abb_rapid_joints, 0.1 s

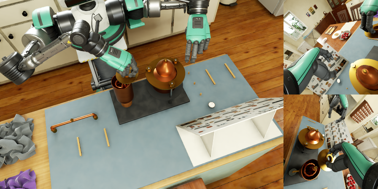R joints 111 24 -67 95 97 -80 13, 446 62 307, 1 1 -100, 47 88 1, 21, tips 15 32 124, 24 70 125, 5 67 125, -10 43 56, -22 42 51. L joints 97 71 -44 105 92 -90 12, 480 300 342, 14 -5 -99, -91 38 -14, 37, tips 16 -20 124, 24 -73 126, 6 -73 125, -9 -40 66, -21 -39 59. Torso joints 233. Base. Camera 930 13 929, -51 11 -85, 31 95 -7
T_ROB_R: MoveAbsJ [111.3,23.9,-66.7,94.5,96.9,-80.3,13.4], vmax, fine, tool0;
T_ROB_R: g_MoveTo 21.2;
T_ROB_R: Set_thumb [15.2,32.3,124.4];
T_ROB_R: Set_index [24.4,70.0,125.4];
T_ROB_R: Set_middle [5.4,67.1,125.0];
T_ROB_R: Set_ring [-9.9,42.5,55.6];
T_ROB_R: Set_little [-22.0,42.1,50.9];
T_ROB_L: MoveAbsJ [96.8,70.5,-43.7,104.7,91.8,-89.6,12.0], vmax, fine, tool0;
T_ROB_L: g_MoveTo 37.4;
T_ROB_L: Set_thumb [15.6,-20.3,124.1];
T_ROB_L: Set_index [24.3,-72.6,125.5];
T_ROB_L: Set_middle [6.3,-72.9,125.4];
T_ROB_L: Set_ring [-9.5,-40.4,66.1];
T_ROB_L: Set_little [-21.3,-39.3,59.1];
Set_torso [232.6];
Set_base [0.0,0.0,0.0];

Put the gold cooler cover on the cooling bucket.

T_ROB_R: MoveAbsJ [111.6,28.7,-66.2,102.5,98.3,-80.6,18.1], vmax, fine, tool0;
T_ROB_R: g_MoveTo 6.3;
T_ROB_R: Set_thumb [19.4,59.4,113.4];
T_ROB_R: Set_index [22.2,53.6,120.7];
T_ROB_R: Set_middle [5.4,55.3,120.9];
T_ROB_R: Set_ring [-10.0,42.9,55.2];
T_ROB_R: Set_little [-21.6,42.1,50.9];
T_ROB_L: g_MoveTo 37.2;
T_ROB_L: Set_thumb [15.3,-20.0,124.1];
T_ROB_L: Set_middle [6.3,-72.9,125.6];
T_ROB_L: Set_ring [-9.5,-40.5,66.3];
T_ROB_L: Set_little [-20.7,-39.4,58.9];
